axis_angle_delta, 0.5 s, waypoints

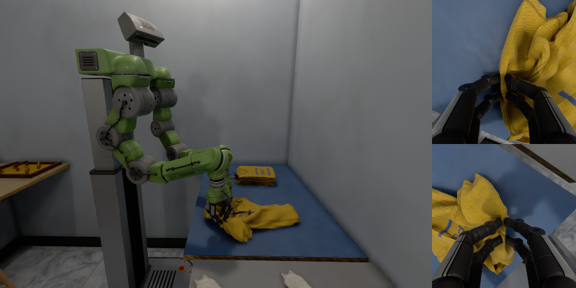R 393 -239 70, 5 9 -99, -86 -50 -9, 0, tips 18 -9 146, 18 6 147, -18 7 147, -18 -9 147. L 406 -21 16, 0 0 -100, 51 -86 0, 2, tips 18 7 146, 18 -11 147, -18 -9 146, -18 11 146. Base. Camera 408 -1009 563, -3 97 -24, 100 3 -1

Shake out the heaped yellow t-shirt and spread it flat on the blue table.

right position: 0.0 0.0 0.0; rotation: 0.06 0.04 -1.00 0.1; thumb: 0.1 4.5 -3.8; index: 0.0 -5.5 -6.1; middle: 0.0 -5.6 -6.2; ring: 0.0 5.7 -6.3
left position: -0.1 0.1 -0.1; rotation: 0.49 0.87 0.07 0.3; gripper: 0.0; thumb: 0.0 -2.6 -1.6; index: 0.0 3.9 -2.6; middle: 0.0 4.0 -2.7; ring: 0.0 -3.7 -2.4
base: 0.0 0.0 0.0
